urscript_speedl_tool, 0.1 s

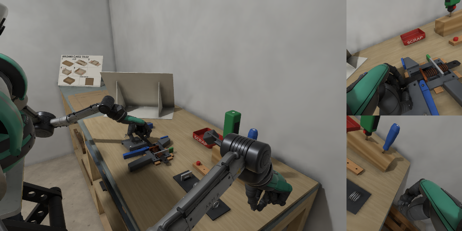R 199 385 353, -1 100 0, 84 0 54, 0, tips 15 41 124, 23 50 125, 6 50 125, -10 41 61, -21 40 54. L -138 467 774, 21 95 -24, -80 3 -59, 9, tips 18 -30 106, 18 -64 108, 6 -43 75, -9 -40 66, -21 -39 60. Base. Camera 508, 0 40 92, 100 0 0

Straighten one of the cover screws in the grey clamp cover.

speedl(in_tool([0.000, 0.000, 0.000, 0.00, 0.00, 0.00]), a=5) # right
rq_move(255) # right
set_thumb([0.000, 0.000, 0.000]) # right
set_index([0.000, 0.000, 0.000]) # right
set_middle([0.000, 0.000, 0.000]) # right
set_ring([0.000, 0.000, 0.000]) # right
set_little([0.000, 0.000, 0.000]) # right
speedl(in_tool([-0.007, -0.001, 0.016, 0.05, -0.18, -0.43]), a=5) # left
rq_move(231) # left
set_thumb([0.000, 0.000, 0.000]) # left
set_index([0.000, 0.000, 0.000]) # left
set_middle([0.000, 0.000, 0.000]) # left
set_ring([0.000, 0.000, 0.000]) # left
set_little([0.000, 0.000, 0.000]) # left
set_base([0.000, 0.000, 0.00])
